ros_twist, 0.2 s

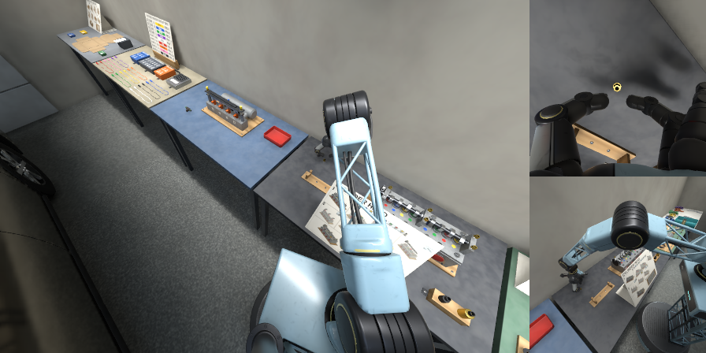R 873 143 45, 0 0 -100, 27 -96 0, 26, tips 0 -26 158, 30 125 157, 0 24 161, -30 125 157. Base. Camera 8 229 938, 54 20 -82, 35 -94 0

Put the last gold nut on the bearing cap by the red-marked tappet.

twist: {linear: {x: 0.006, y: 0.002, z: -0.017}, angular: {x: 0.00, y: 0.00, z: 0.17}}
gripper: {position: 0.027}
thumb: {thumb_x: 0.000, thumb_y: 0.000, thumb_z: 0.000}
index: {index_x: 0.000, index_y: 0.000, index_z: 0.000}
middle: {middle_x: 0.000, middle_y: 0.000, middle_z: 0.000}
ring: {ring_x: 0.000, ring_y: 0.000, ring_z: 0.000}
cmd_vel: {linear: {x: 0.000, y: 0.000}, angular: {z: 0.00}}
